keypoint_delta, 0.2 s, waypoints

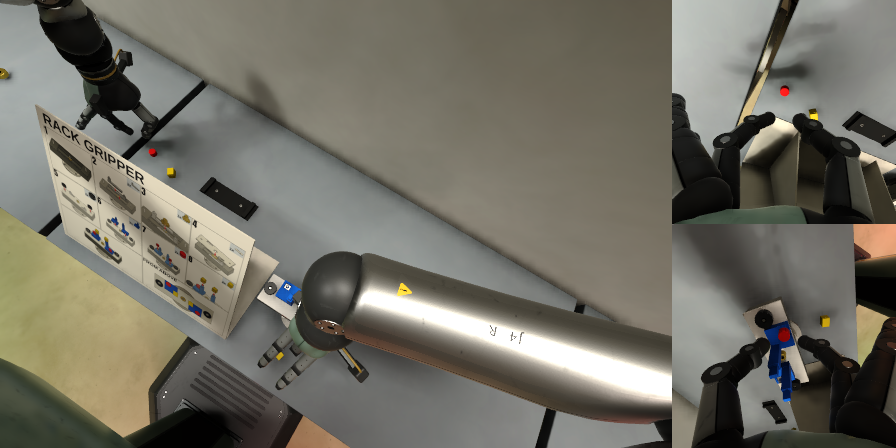R 36 615 38, 0 100 0, -72 0 -69, 32, tips 0 -26 145, 23 103 129, 0 24 147, -23 102 129. L -367 637 450, -1 100 -7, 99 0 -15, 19, tips 0 19 145, 23 -102 129, 0 -18 146, -23 -102 129. Base. Camera 1582, 11 93 36, 99 -11 0

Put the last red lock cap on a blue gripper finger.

R504494499496500497503500504t500500500i500500500m500499500r500500500 L500507500506500499494500501t500504500i500500500m500496500r500500500 B500500500
